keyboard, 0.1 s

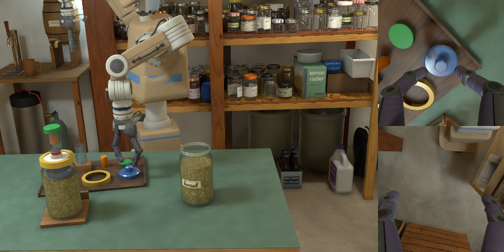R -557 370 2091, 0 100 0, 20 0 -98, 126, tips 0 -74 146, 0 74 147. L -225 604 1329, 0 100 0, 80 0 -60, 42, tips 0 29 146, 0 -29 147. Base. Camera 668, -2 35 94, 100 5 0

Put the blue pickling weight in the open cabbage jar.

L> f6 x1
